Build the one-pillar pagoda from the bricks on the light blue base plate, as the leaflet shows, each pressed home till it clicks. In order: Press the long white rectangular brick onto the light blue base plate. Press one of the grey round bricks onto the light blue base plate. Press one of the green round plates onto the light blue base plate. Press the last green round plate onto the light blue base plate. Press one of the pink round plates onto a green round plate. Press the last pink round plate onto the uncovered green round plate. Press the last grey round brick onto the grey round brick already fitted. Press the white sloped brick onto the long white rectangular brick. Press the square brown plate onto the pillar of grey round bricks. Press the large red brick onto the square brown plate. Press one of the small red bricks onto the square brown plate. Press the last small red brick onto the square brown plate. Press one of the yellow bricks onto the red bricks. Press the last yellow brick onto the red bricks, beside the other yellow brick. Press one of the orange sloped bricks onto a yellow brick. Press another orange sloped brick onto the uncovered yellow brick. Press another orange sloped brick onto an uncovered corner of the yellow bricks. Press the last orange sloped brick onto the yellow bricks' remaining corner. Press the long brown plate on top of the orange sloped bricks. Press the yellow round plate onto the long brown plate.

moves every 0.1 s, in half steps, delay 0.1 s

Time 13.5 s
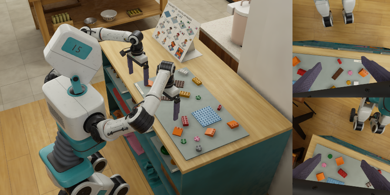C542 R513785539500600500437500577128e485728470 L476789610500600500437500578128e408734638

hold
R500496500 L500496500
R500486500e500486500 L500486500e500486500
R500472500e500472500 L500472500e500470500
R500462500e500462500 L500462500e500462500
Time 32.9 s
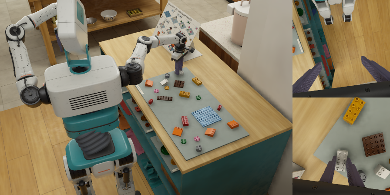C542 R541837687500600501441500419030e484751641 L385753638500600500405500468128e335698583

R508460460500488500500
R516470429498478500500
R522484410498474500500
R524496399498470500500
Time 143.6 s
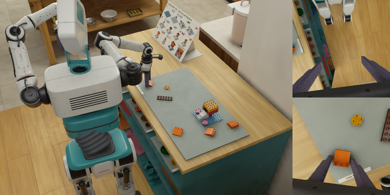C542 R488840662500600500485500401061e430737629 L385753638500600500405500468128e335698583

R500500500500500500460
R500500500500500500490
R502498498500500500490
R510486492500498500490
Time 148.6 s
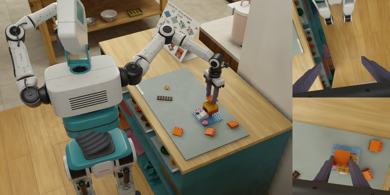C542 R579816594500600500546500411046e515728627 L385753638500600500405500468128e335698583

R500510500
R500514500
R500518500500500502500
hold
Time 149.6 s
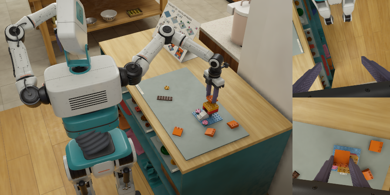C542 R579816594500600500546500411046e516728627 L385754638500600500405500468128e335698583

R500496500500500500500
hold
R500498500
hold
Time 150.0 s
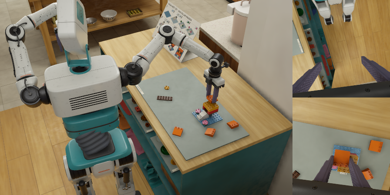C542 R579816594500600500546500411046e515728627 L385753638500600500405500468128e335698583

hold
R500500498
hold
R500504500
R500506500
R500508500
R500510500
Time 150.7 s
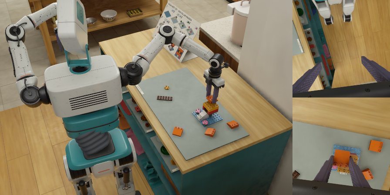C542 R579816593500600500546500411046e516728627 L385753638500600500405500468128e335698583

R500514500
R500518500
hold
hold
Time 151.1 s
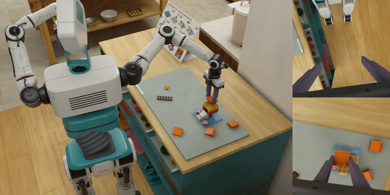C542 R579817594500600500546500411046e516728627 L385753638500600500405500468128e335698583

R500506500
R500502500500500500511
R500500498
hold
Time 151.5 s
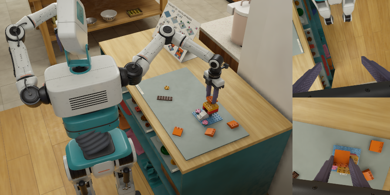C542 R579817594500600500546500411046e516728627 L385753638500600500405500468128e335698583

hold
R502500500
hold
R500498500
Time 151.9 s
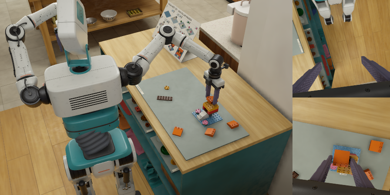C542 R579817593500600500546500411057e516728627 L385753638500600500405500468128e335698583

R500480500
R500458500500500500482
R502438498
R509430492
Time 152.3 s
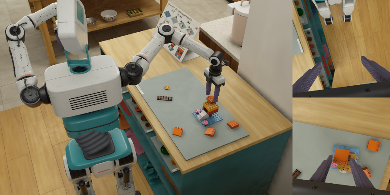C542 R580809593500600500546500411057e514726627 L385753638500600500405500468128e335698583

R530460469500502500500
R552502444
R562536434500502502500
R560550436500502500500
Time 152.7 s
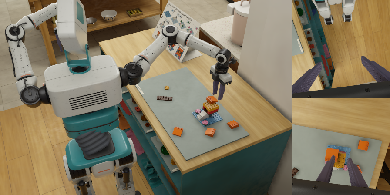C542 R588805584500600500545500411039e521726623 L385753638500600500405500468128e335698583

R559554439
R559556439502502498500
R555558441502504498500
R550558446
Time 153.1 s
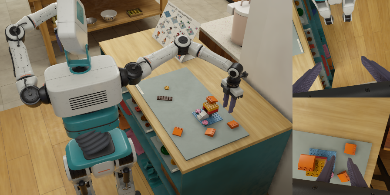C542 R602819569499600500543501410039e538736605 L385753638500600500405500468128e335698583

R539554461500502498500
R527548474
R516538486
R507526494
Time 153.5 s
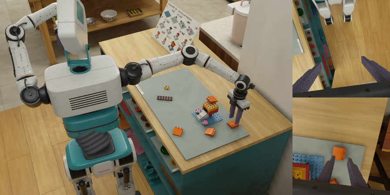C542 R608830562499600500542500409039e544741595 L385753638500600500405500468128e335698583

R502512500
R500504498
hold
hold
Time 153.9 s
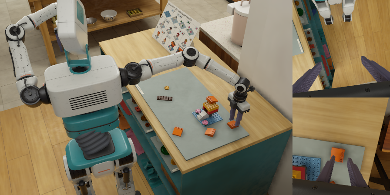C542 R608831562500600500542500409039e544742594 L385753638500600500405500468128e335698583

R500512500
R500522500
R500522500
R500516500500498500461
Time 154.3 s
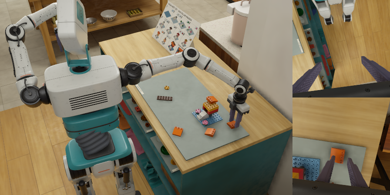C542 R608834562500600500542500409039e545742594 L385753638500600500405500468128e335698583

hold
R500502500
hold
hold
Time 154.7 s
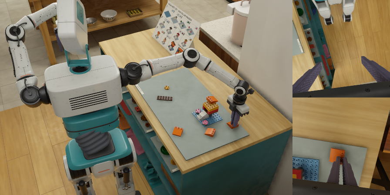C542 R608836562500600500543500410009e545743593 L385753638500600500405500468128e335698583

hold
R500498500
R500480500
R500454500
R497430503500504500500
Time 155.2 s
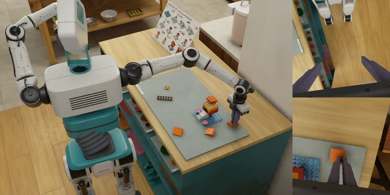C542 R608831562500600500543500410008e544741595 L385753638500600500405500468128e335698583

R493416504500512500500
R481428514500532500500
R470448525500552502500
R465462530500560502500
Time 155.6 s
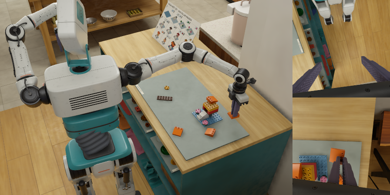C542 R605817564501600500526500403008e541738600 L385753638500600500405500468128e335698583

R463472528500562502500
R463476528500564502500
R463476528498562502500
R463476530498562502500
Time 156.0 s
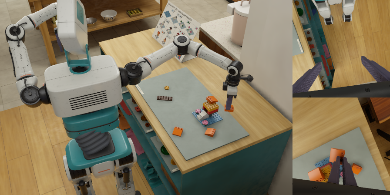C542 R597810571501600501477501403008e535734610 L385753638500600500405500468128e335698583

R463476530500562500500
R463476530500562500500e467496536
R463476528500562502500
R463482528500562502500
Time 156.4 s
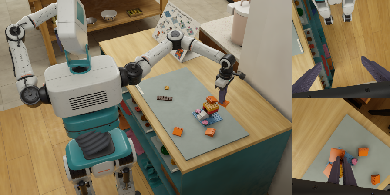C542 R588804578501600500430501428008e525731620 L385753638500600500405500468128e335698583

R467492527500556502500
R477520519500540502500
R488544509500522500500
R495544503500510500500
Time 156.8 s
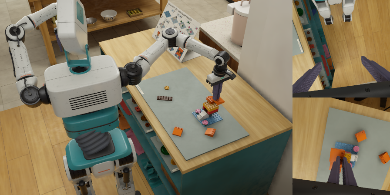C542 R583808583500600500411500454008e521731624 L385753638500600500405500468128e335698583

R498532502
R500516500
hold
hold
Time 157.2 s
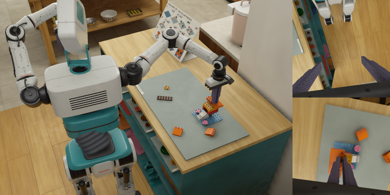C542 R582812583500600500411500455008e521732624 L385753638500600500405500468128e335698583

R500500502
R499502504
R499504504
R498506502
R498508500
